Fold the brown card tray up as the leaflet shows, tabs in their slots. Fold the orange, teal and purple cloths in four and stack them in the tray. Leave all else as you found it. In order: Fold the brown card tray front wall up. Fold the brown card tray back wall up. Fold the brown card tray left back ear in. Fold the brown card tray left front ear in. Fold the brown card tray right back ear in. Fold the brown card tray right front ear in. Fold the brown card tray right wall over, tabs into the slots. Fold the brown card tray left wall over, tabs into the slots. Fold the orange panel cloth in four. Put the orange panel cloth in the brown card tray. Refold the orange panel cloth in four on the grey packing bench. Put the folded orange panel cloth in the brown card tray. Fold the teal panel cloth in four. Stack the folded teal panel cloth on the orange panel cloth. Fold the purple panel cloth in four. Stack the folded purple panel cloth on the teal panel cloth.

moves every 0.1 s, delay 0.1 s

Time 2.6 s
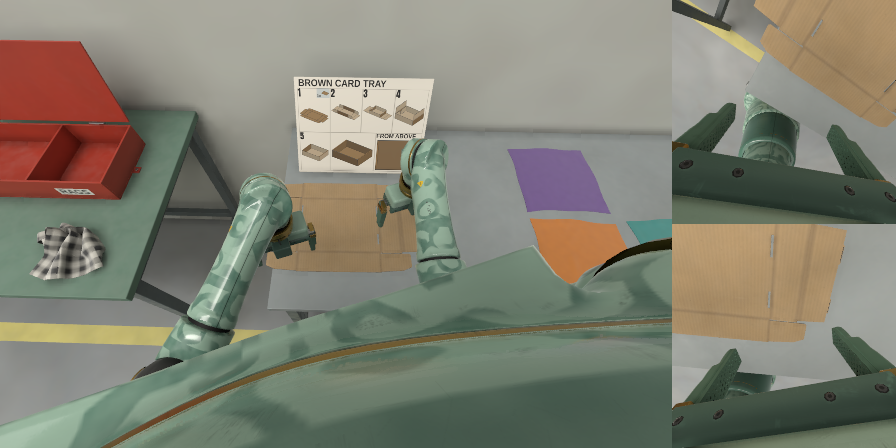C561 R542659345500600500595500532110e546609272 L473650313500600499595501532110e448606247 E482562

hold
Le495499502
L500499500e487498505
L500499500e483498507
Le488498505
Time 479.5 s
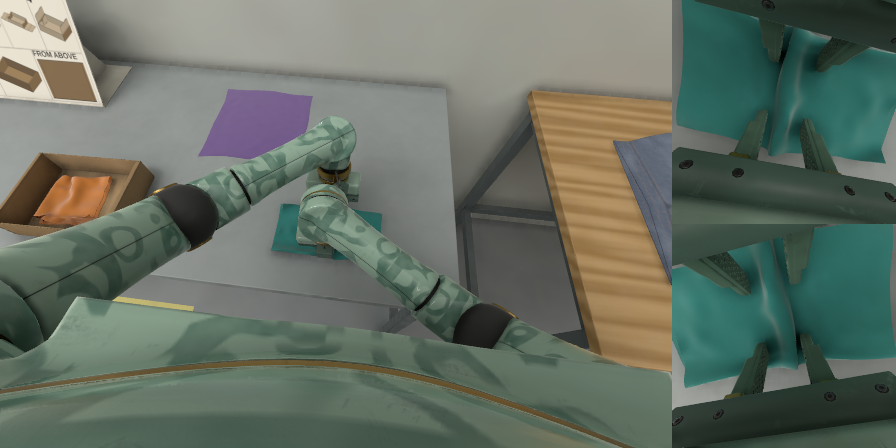C563 R497652318501599516600500490039e553603263 L498653334497597474400499510040e447587300 E507563

R501503500499500500494 L499503499500500500494
hold
R501503500500500500500 L499504499
hold
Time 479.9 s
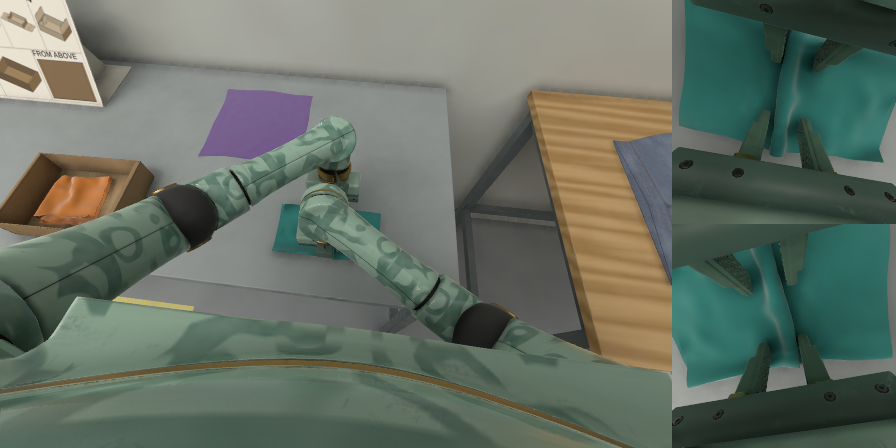C563 R497652318501599515600500490034e552603263 L498653334497597475400499510034e447587299 E507563

R501503500500500500495 L499504499500500500494
hold
hold
hold
R500504500500500500494 L499503499499500500495
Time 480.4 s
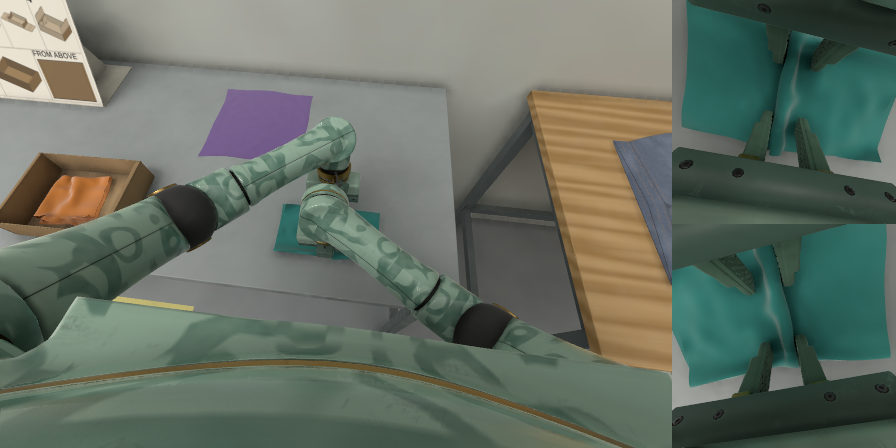C563 R497652318501599516600500490029e553603263 L498653334497597475400499510029e447587299 E507563

hold
R500503499
L499504499
R501503500500500500494 L499504499500499500494
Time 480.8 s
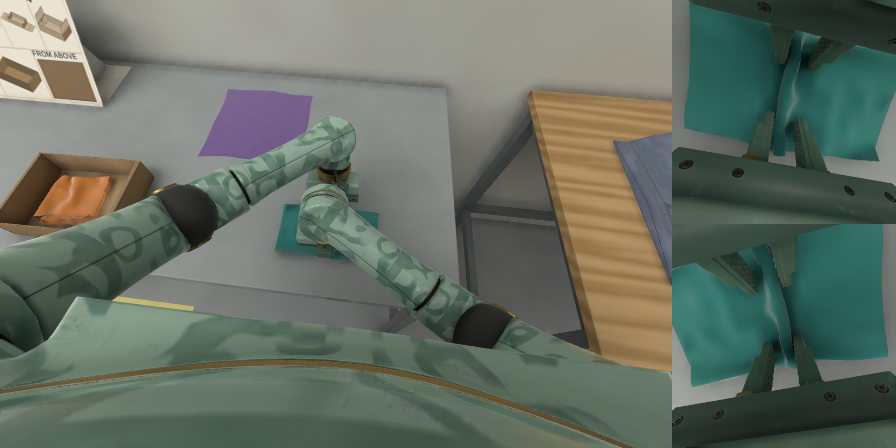C563 R497652318501599516600500490024e553603262 L498653334497597474401499510024e447587299 E507563

hold
hold
hold
R500504500500500500494 L500504499500500500493
hold
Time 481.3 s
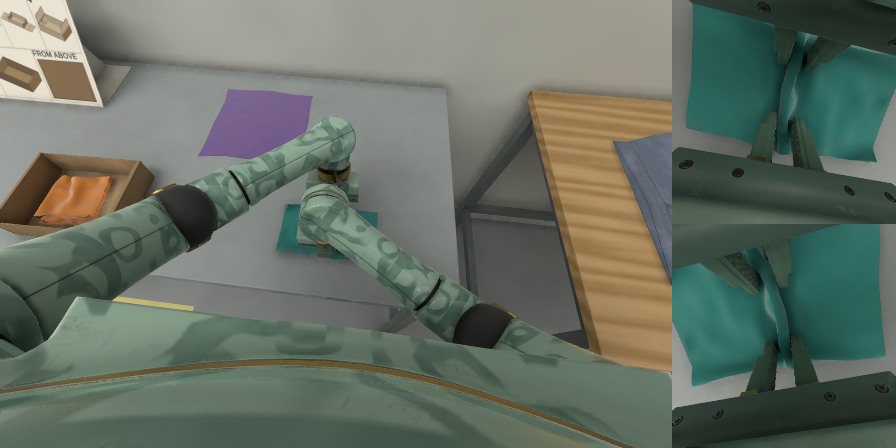C563 R497652318501599516600500490019e553603263 L498653334497597475400500509019e447587299 E507563

R500503499
L499503499499500500500
R501503500499500500493 L499503499499500500493
R501504499499500500493 L500504499500500500493
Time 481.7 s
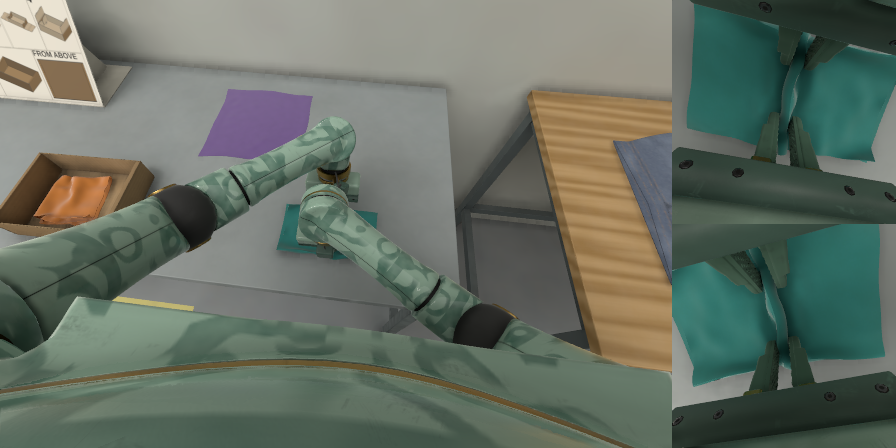C563 R497651318501599516600500490014e553603262 L498653333497597475400499509014e447587299 E507563

R501504500500500500494 L500504499500500500495
R501503500500500500494 L500503499499500500495
R501503499500500499495 L500504499499500500495
hold
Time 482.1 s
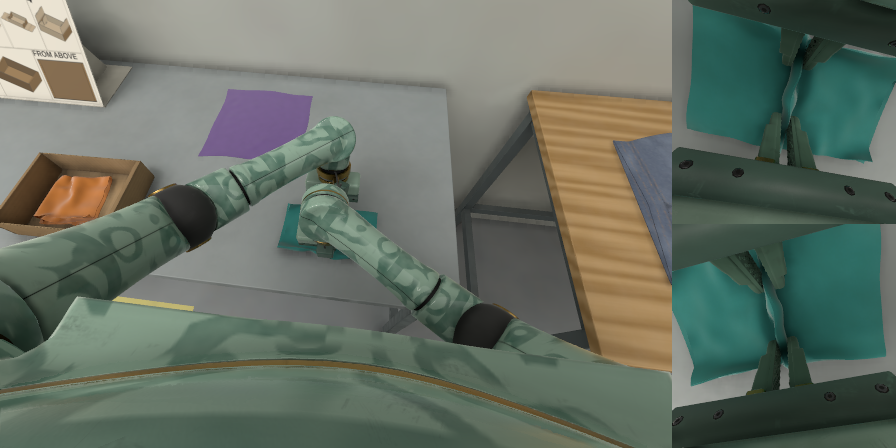C563 R497651318501599516600501490011e553603263 L498653334497597474400499510009e447587300 E507563

R501504500 L499503499
hold
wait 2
R501503499500500500510 L500503500500500500510
R501503499500500500508
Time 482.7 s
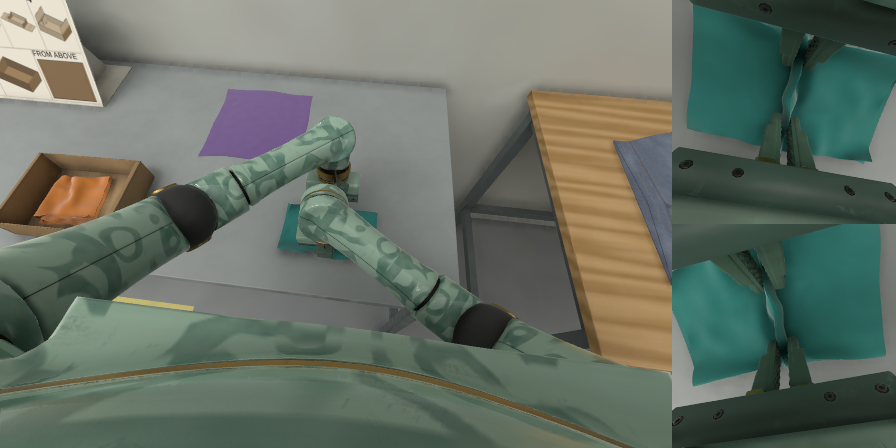C563 R497651318501599516600500490011e552603262 L498653333497597474400500510009e447587299 E507563

hold
hold
hold
hold
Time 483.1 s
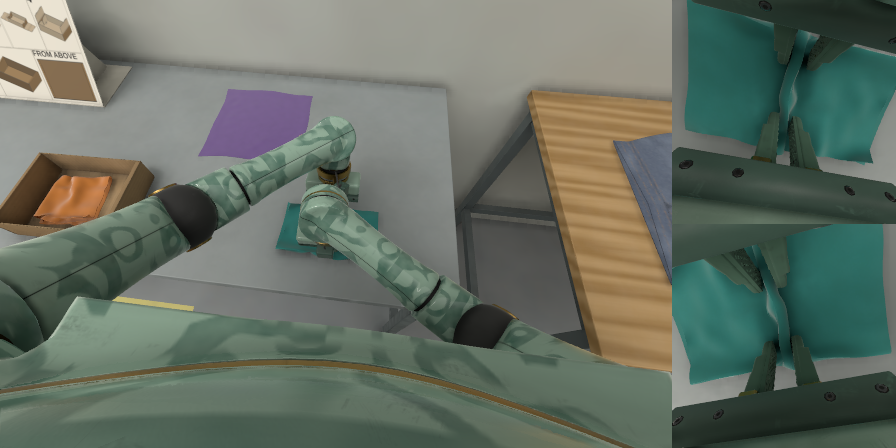C563 R497652318501599516600501490020e553603262 L498653334497597474400500510018e447587299 E507563

R500502500
L499502500
R501502500499500500509 L499502500500500501509
hold
L499503499
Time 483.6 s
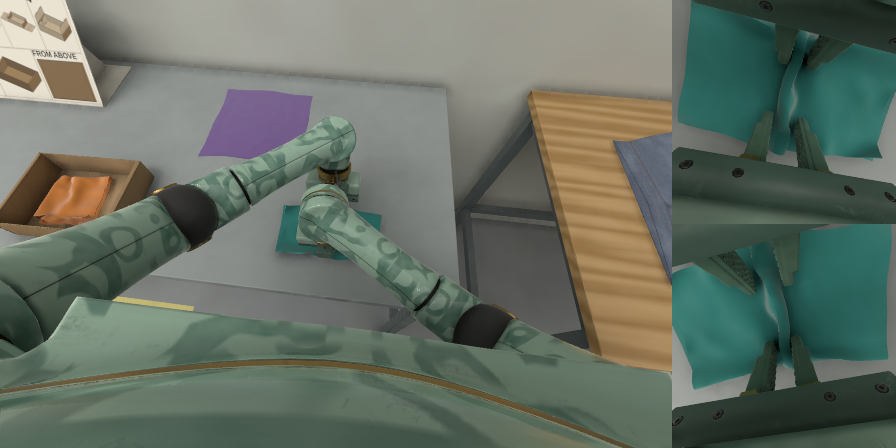C563 R497651318501599516600500490027e552603262 L498653334497597474400499510027e447587299 E507563

hold
L499502499
hold
hold
hold
L499503500
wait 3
L499502499
hold
hold
